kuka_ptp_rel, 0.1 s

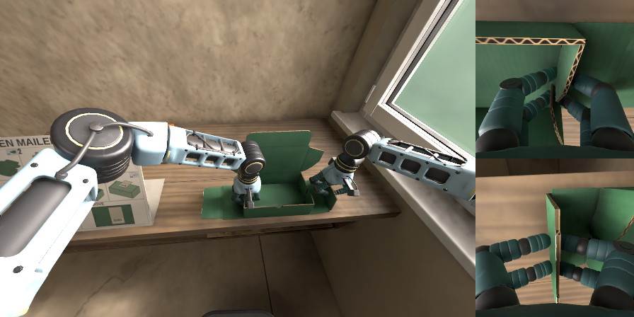R joints 86 64 -100 96 92 -74 -60, 478 -311 33, 0 10 -99, -3 99 10, 4, tips 19 -11 106, 19 9 104, -19 8 104, -19 -10 104. L joints 100 0 -121 80 101 -61 -12, 474 -36 18, 11 1 -99, -5 100 1, 0, tips 18 11 129, 19 -3 128, -19 -7 129, -19 7 129. Torso joints 648. Base. Head -1 45. Camera 131 -2 552, 71 -2 -70, -2 -100 0

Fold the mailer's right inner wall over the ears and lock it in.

R: PTP_REL {A1 0.05, A2 -0.19, A3 -0.26, A4 0.08, A5 -0.94, A6 -0.28, A7 0.27}
R: GRIP(0.0)
R: SET_index({index_x 0.0, index_y -1.1, index_z -0.1})
R: SET_middle({middle_x 0.0, middle_y -2.1, middle_z -0.1})
R: SET_ring({ring_x 0.0, ring_y 1.3, ring_z 0.0})
